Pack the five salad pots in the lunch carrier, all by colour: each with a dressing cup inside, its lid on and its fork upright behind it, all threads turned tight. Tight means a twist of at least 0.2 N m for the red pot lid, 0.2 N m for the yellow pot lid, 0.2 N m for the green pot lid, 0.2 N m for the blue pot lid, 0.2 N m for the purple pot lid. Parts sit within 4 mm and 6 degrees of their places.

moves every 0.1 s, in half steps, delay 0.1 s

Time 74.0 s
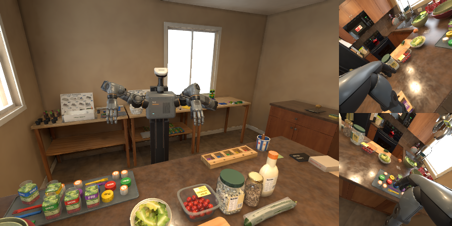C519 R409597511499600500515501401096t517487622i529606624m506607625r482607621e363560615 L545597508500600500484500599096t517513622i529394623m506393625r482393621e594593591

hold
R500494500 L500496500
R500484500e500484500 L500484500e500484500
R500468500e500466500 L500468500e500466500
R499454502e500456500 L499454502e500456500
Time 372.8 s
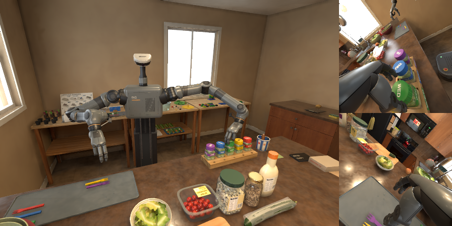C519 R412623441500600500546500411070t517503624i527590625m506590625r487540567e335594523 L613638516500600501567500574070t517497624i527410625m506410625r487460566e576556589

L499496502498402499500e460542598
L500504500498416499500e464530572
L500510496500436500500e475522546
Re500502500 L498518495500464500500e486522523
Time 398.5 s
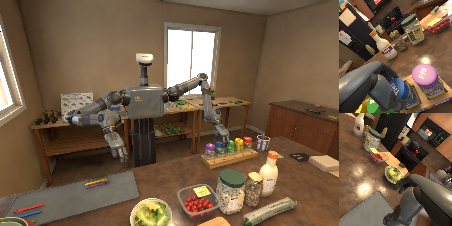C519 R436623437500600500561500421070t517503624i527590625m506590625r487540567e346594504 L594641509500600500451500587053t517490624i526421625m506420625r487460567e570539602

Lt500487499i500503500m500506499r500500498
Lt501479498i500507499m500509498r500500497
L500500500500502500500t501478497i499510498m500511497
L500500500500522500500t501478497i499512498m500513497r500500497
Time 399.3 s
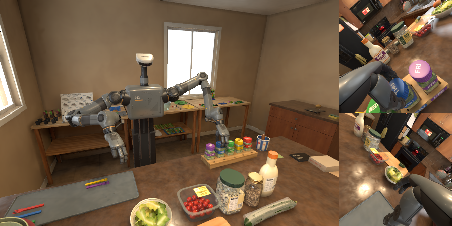C519 R436623437500600500561500421070t517503624i527590625m506590625r487540567e346594504 L594641510500600500473500596049t517488624i526422625m506421625r487460561e570538601

L502500501500520500500t501478496r500499497e499488487
L504500502500520500500
L501502503501520498500
L501502503501520498500r500499498
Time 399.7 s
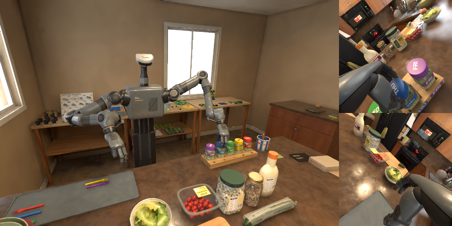C519 R436623437500600500561500421070t517503624i527590625m506590625r487540567e346594504 L594641510500600500489500599049t517487624i526422625m506421625r487459558e570534597

L497502503502520501500
L495502502501522503500
L499502502502530501500
L499500502500542500500
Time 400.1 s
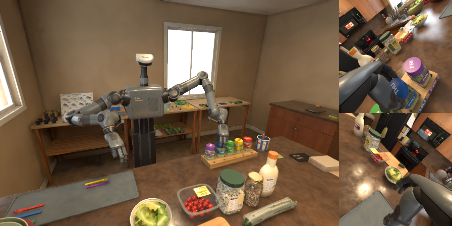C519 R436623437500600500561500421070t517503624i527590625m506590625r487540567e346594504 L594641510500600500506500600049t517487623i526422625m506421625r487458556e571538598

L497500501500552500500
L497500501500558500500
L499500502500572500500
R497500501 L499500502500586500500
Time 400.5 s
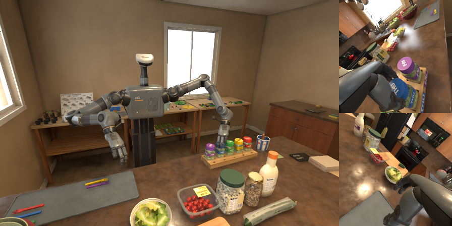C519 R436623437500600500561500421070t517503624i527590625m506590625r487540567e346594504 L594641510500600500540500592049t517487623i526422625m506421625r487458556e573541595

L502500501500592500500
L502500501501590498500
L502500501501578498500
L499500502503558499500
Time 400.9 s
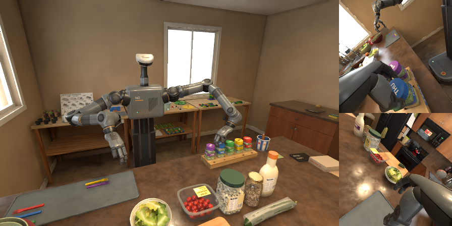C519 R436623437500600500561500421070t517503624i527590625m506590625r487540567e346593504 L594641510500600500591500542049t517487623i526422625m506421625r487458556e579551583

L499500502502530501500
hold
hold
hold
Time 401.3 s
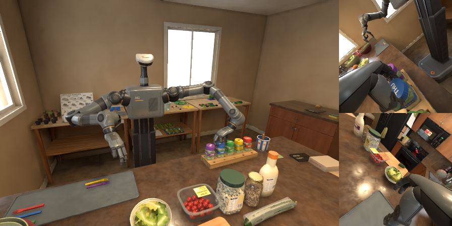C519 R436623437500600500561500421070t517503624i527590625m506590625r487540567e346593504 L594641510500600500595500530049t517488623i526422625m506421625r487458556e580553580

R502500501 L501498503t502479497m500511497r500499500
Lt501490499i500505499m500506499
L501496503t500501500i500499500m500500501r500501500
R500498500 L499488502m500499500r500501500
L499482502500496500500t500501500i500498500m500498500
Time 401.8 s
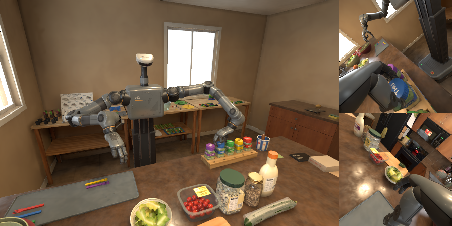C519 R436623437500600500561500421070t517503624i527590625m506590625r487540567e346594504 L594641510499600501595500530052t517489623i526421625m506420625r487458556e580553581

L500480500498476499500t500501500i500498500m500498499
L500484500499450497500t500503500i500497500m500497500
L500490500501422498500t500508500i501491500m500491499r500501504
L500496500500402500500t500506500i501491500m500492500r500502506
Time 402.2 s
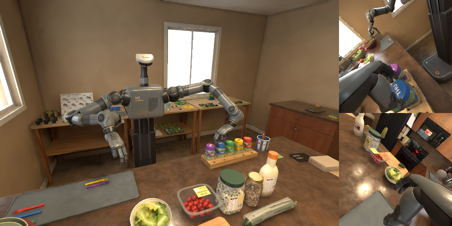C519 R437623437500600500561500421070t517503624i527590625m506590625r487540567e346594504 L594638510500600500588499547056t517491623i527419625m506418625r487458556e579549585

L499500502499396502500r500501508
R497500501 L498502499500400500500
L499500497500428500500r500500504
L497498497497462501500
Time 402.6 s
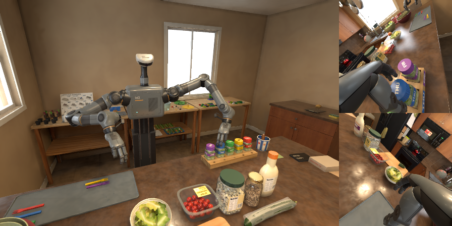C519 R436623437500600500561500421070t517503624i527590625m506590625r487540567e346594504 L594637510500600501534499594070t517496624i527410625m506410625r487460564e573540596

L499500497498478499500
L501502498500482500500r500500501
L502502501500482500500
L499500502500482500500
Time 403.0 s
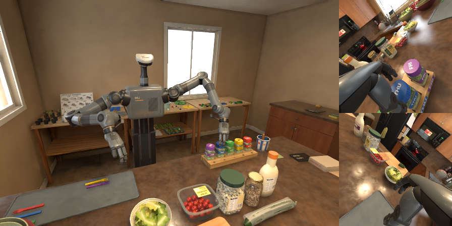C519 R436623437500600500561500421070t517503624i527590625m506590625r487540567e346593504 L594637510500600501511499599070t517497623i527410625m506410625r487460566e570536598

L499500502501482498500
L500500500500482500500
L502500501498482499500
R503500499 L506500502499480497500
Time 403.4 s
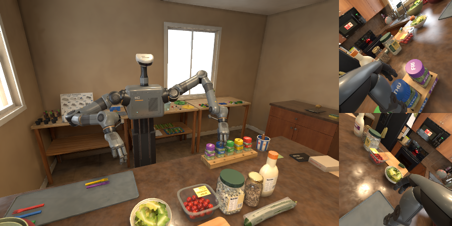C519 R436623437500600500561500421070t517503624i527590625m506590625r487540567e346593504 L594637510500600501499499600070t517497623i527410625m506410625r487460567e569534598

L508500501501480498500e493482491
L500500500499482502500
L496498500499480502500
L496500500500478500500
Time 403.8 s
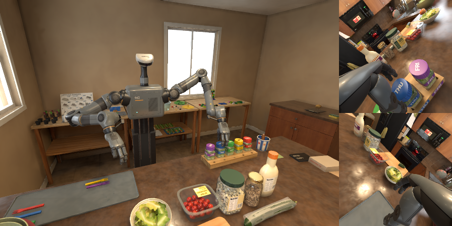C519 R436623437500600500561500421070t517503624i527590625m506590625r487540567e346593504 L594637510500600501484499599070t517497623i527410625m506410625r487460567e568532598

L497500497498476499500
L501500498498476499500
L501498498498476499500
R498500499 L499498497500478500500
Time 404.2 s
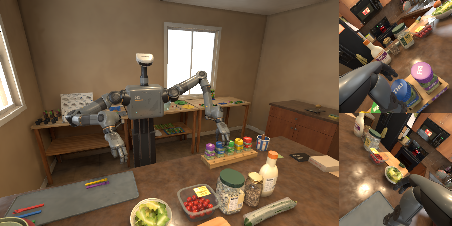C519 R436623437500600500561500421070t517503624i527590625m506590625r487540567e346594504 L594637510500600500467500594070t517497623i527410625m506410625r487460567e568536602

L499500497500478500500
L501500498500476500500
L501500498500468500500
L500500500500440500500
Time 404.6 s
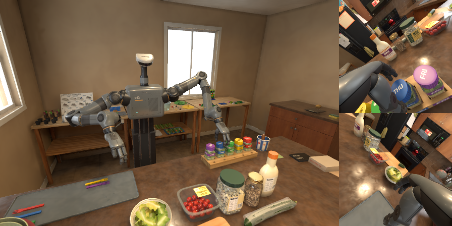C519 R436623437500600500561500421070t517503624i527590625m506590625r487540567e346593504 L594637510500600500450500587070t517497623i527410625m506410625r487460567e569537602

L500500500500410500500
L499498497498396499500
L499500497500398500500
L499506497502414501500
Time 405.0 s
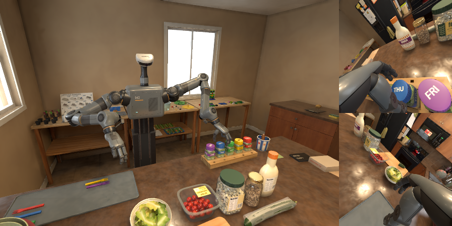C519 R436623437500600500561500421070t517503624i527590625m506590625r487540567e346593504 L594637509500600500412500548070t517497623i527410625m506410625r487460567e572541598

L500512500502434501500
L499518502501464498500
L499520502501488498500
hold
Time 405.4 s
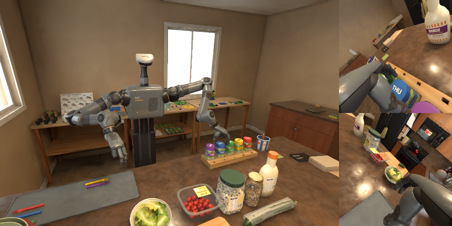C519 R436623437500600500561500421070t517503624i527590625m506590625r487540567e346593504 L594640509501600500400501500070t517497623i527410625m506410625r487460567e578548588

L499504502
hold
L502502501
R502500501 Lt500496500i500504500m500503500
Lt500494500i499505500m500505500
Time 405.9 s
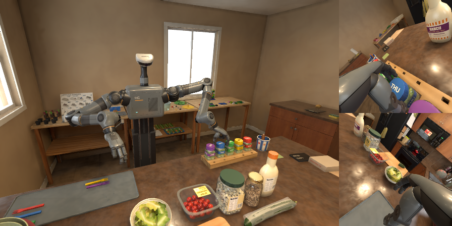C519 R436623437500600500561500421070t517503624i527590625m506590625r487540567e346593504 L594641509501600500400501500070t517497623i527410625m506410625r487460567e578549588

Li499505500m500505500
Lt500495500i499505500m500505500
Lt500495500i500505500m500505500
Li500505500m500505500
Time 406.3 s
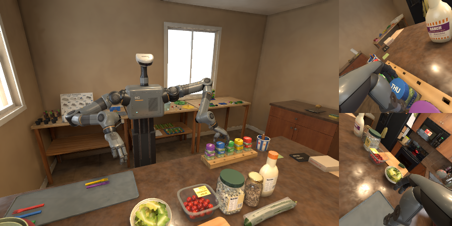C519 R436623437500600500561500421070t517503624i527590625m506590625r487540567e346593504 L594641509501600500400501500059t517491623i527416625m506415625r487460567e578549588

Lt500501500i500505500m500505500
L501500498i500505500m500505500
Li500499500m500505500
Lt500497500i500501500m500501500
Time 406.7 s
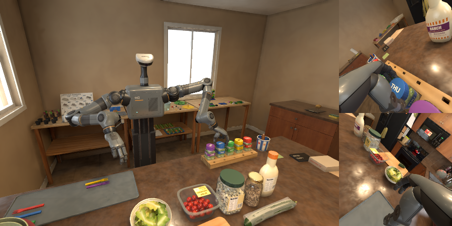C519 R436623437500600500561500421070t517503624i527590625m506590625r487540567e346593504 L594641509501600500400501500053t517491623i526421625m506421625r487460567e578549588

R498500499 Lt501488500i500504500m500503499r500500498
Lt501480498i499509499m500506498r500500497
Lt502477497i499510498m500510497
Lr500500497
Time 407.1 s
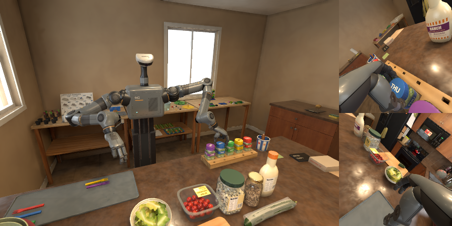C519 R436623437500600500561500421070t517503624i527590625m506590625r487540567e346593504 L594641509501600500400501500050t516488623i526422624m506422624r487460564e578549588

Lt502477497i499512498m500512497r500500497
hold
Lr500500497e501506503
hold
Le501508507
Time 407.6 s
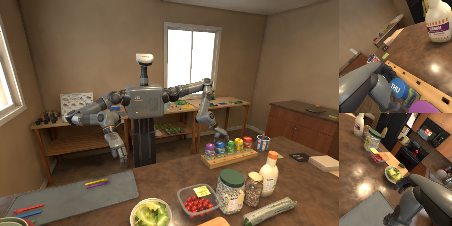C519 R436623437500600500561500421070t517503624i527590625m506590625r487540567e346593504 L594641509501600500400501500049t516488624i526423624m506423624r487460561e578549588

L500500500499500502500r500499498
hold
R502500501 L500500500e500508504
L500500500500518500500m500511498r500499498
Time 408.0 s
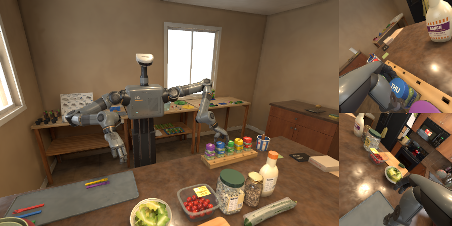C519 R436623437500600500561500421070t517503624i527590625m506590625r487540567e346593504 L594641509500600500400500500049t516488624i526423624m506423624r487459558e578550589

L499500502500544500500
L500500500498572499500
L503500499496594498500
L501500498498606499500
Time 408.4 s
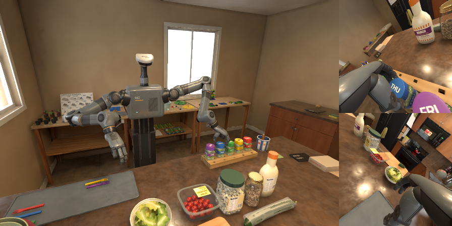C519 R436623437500600500561500421070t517503624i527590625m506590625r487540567e346594504 L594641509500600500404500530049t516489624i526423624m506423625r487458557e575543593

R500500500 L501500498498610499500
L501500498498604499500
L502500501498594499500
L502502501500588500500
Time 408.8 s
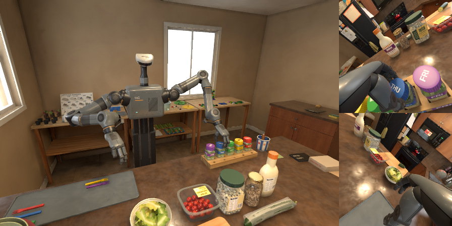C519 R436623437500600500561500421070t517503624i527590625m506590625r487540567e346594504 L594641509500600499453500588049t516489624i526423624m506423625r487458556e570534596

R498500499 L501502498500596500500
L501502498498606499500
L502502496497610501500
L503502497497608501500
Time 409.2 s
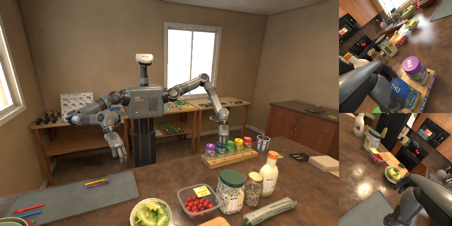C519 R436623437500600500561500421070t517503624i527590625m506590625r487540567e346593504 L594641510500600500522500598049t517489624i526423624m506423625r487458556e573542596

R503500499 L503502499498608499500
L503502499500610500500e526568435
L502504496500610500500
L502504496500610500500
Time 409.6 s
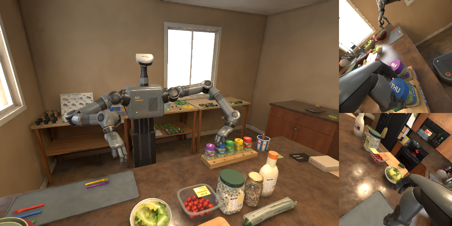C519 R436623437500600500561500421070t517503624i527590625m506590625r487540567e346593504 L594641510499600500590501543049t517489624i526423624m506423625r487458556e581558582

L502504496501610498500
L502504496501610498500
L502504496501610498500
L502504494501606498500e492504441
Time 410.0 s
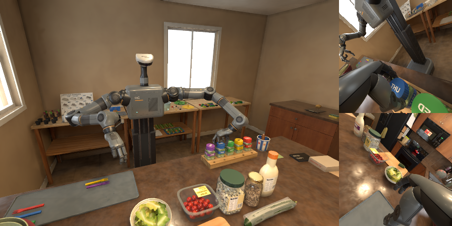C519 R436623437500600500561500421070t517503624i527590625m506590625r487540567e346593504 L594642510498600500594502466049t517488624i526422624m506423625r487458556e581566567

L502504494500590500500
L502504494498568499500
L502504496499538497500
L500504494
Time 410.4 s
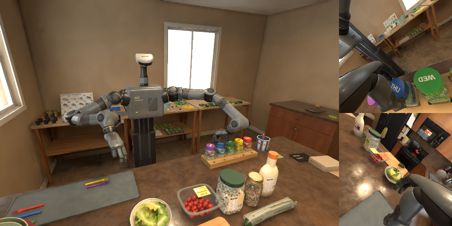C519 R436623437500600500561500421070t517503624i527590625m506590625r487540567e346593504 L594642510498600501562502422049t517488624i526422624m506423625r487458556e581565562

L500504494500502500500
hold
hold
Lt500484498i499508499m500508498r500499500
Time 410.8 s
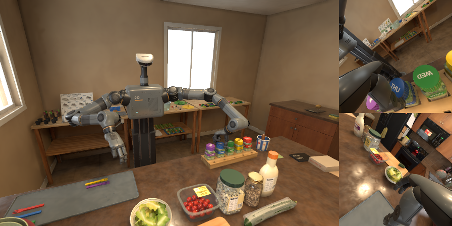C519 R436623437500600500561500421070t517503624i527590625m506590625r487540567e346593504 L594642510498600502557502418049t517488624i526422624m506423625r487458556e581565561

L502500494t500495500i500502500m500502500r500499500
L502492494t500501500i500499500m500499500r500501500
L500486496498496499500t500502500i500499500m500499500r500501500
R500500500 L499482497498474499500t500502500i500499500m500499500
L498482499498448499500t500502500i500498500m500498500
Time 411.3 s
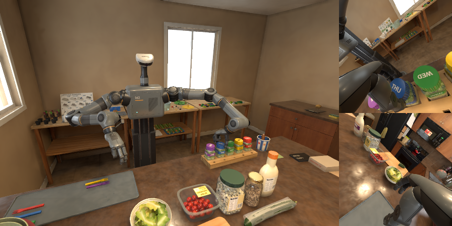C519 R436623437500600500561500421070t517503624i527590625m506590625r487540567e346593504 L594640509498600501560502420054t517491624i527420625m506421625r487458556e581564561

R499500502 L499488502500422500500t500505500i501493500m500492500r500500502
L501496503500404500500t500507500i501490500m500489499r500501505
L501500503500396500500t500505500i501493500m500492499r500501507
L502500501499394502500t500502500r500501506
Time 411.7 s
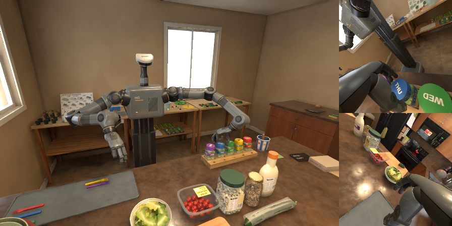C519 R436623437500600500561500421070t517503624i527590625m506590625r487540567e346593504 L594638509500600500595500468068t517496624i527412625m506412625r487459560e581563568

L499498502499392502500r500500505
L497498501499394502500
L497498501499394502500r500500502
L498500499499394502500
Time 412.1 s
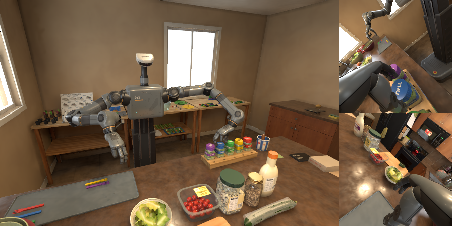C519 R436623437500600500561500421070t517503624i527590625m506590625r487540567e346593504 L594638510500600501585500553070t517497624i527411625m506410624r487459566e579553587

L498500499499394502500
L499502502500396500500
L498506504500412500500
L497512503500432500500e482474523
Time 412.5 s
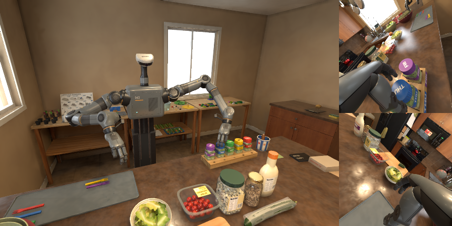C519 R436623437500600500561500421070t517503624i527590625m506590625r487540567e346593504 L594638510499600501534499594070t517497624i527411625m506410624r487460566e574543595

L497518501500462500500e495496513
L501520498
L501516498
L502506501500500500500
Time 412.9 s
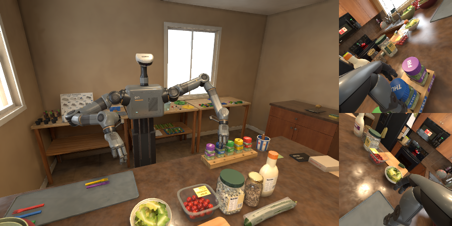C519 R436623437500600500561500421070t517503624i527590625m506590625r487540567e346593504 L594642510499600501511500599070t517497624i527411625m506410624r487460566e573541597

hold
hold
hold
hold
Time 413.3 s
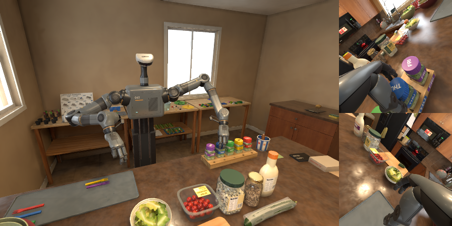C519 R436623437500600500561500421070t517503624i527590625m506590625r487540567e346593504 L594642510499600501511500599070t517497624i527411625m506410624r487460566e573541597

hold
hold
hold
L496498498499500497500t500498500i500503500m500503500
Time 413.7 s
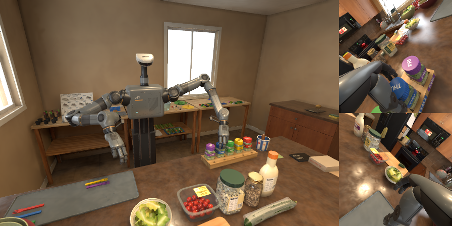C519 R436623437500600500561500421070t517503624i527590625m506590625r487540567e346593504 L594642510499600501511500599070t517497624i527411625m506410624r487460566e573541597

L494498500t500496500i500505500m500505500
L494500500i500505500m500505500
Lt500496500i500505500m500505500
Lt500496500i500505500m500505500
